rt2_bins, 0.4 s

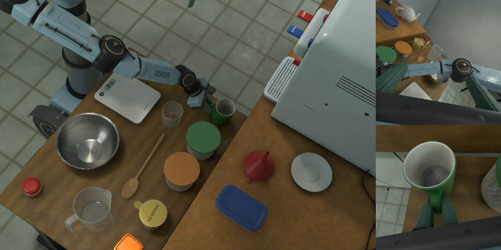R 629 21 59, 59 17 -79, 29 -96 1, 14. L 388 77 479, 27 -90 -35, -82 -40 40, 110. Camera 859 -812 1587, -16 42 -89, 84 53 10

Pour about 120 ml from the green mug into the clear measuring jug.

0 128 128 128 128 128 128 255 128 128 128 128 128 128 0
